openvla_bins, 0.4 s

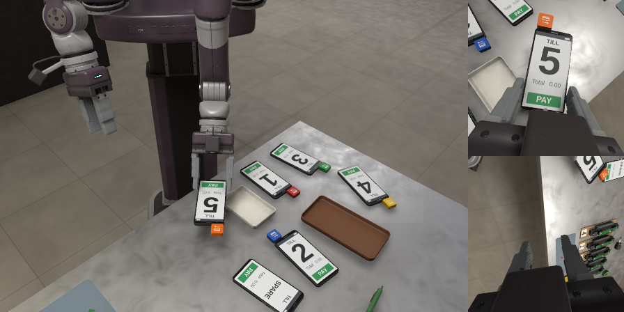R -279 -61 843, 18 91 37, 75 11 -66, 47. L -51 67 942, -3 100 5, -100 -3 1, 67. Camera 1592, 1 -76 -65

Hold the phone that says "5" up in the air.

182 150 142 172 150 120 126 158 109 142 127 172 165 149
